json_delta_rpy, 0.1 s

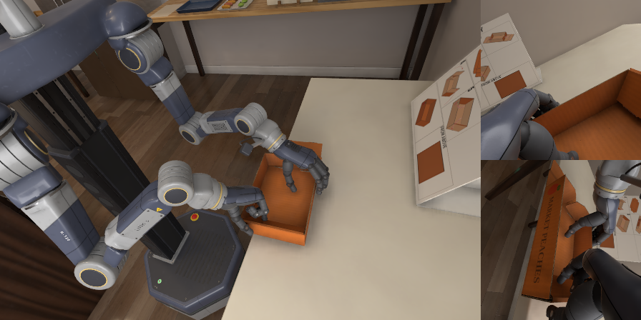R 485 -70 44, 39 -25 -89, 43 90 -6, 21, tips 14 21 125, 17 71 126, 6 44 70, -10 40 62, -21 40 56. L 574 72 27, 25 -28 -93, -96 2 -26, 55, tips 15 -12 125, 21 -82 125, 4 -83 125, -12 -84 122, -28 -85 109. Base. Camera 661 -337 600, -38 59 -72, 91 36 -19

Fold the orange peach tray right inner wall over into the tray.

{"right": {"position": {"x": 0.7, "y": -0.2, "z": -0.5}, "rotation": {"roll": -1.0, "pitch": -0.8, "yaw": 2.9}, "grip": 0.29, "thumb": {"thumb_x": 0.9, "thumb_y": -5.3, "thumb_z": 0.9}, "index": {"index_x": -0.1, "index_y": 7.2, "index_z": 0.2}}, "left": {"grip": 0.70, "thumb": {"thumb_x": 0.1, "thumb_y": 1.4, "thumb_z": -0.7}}}
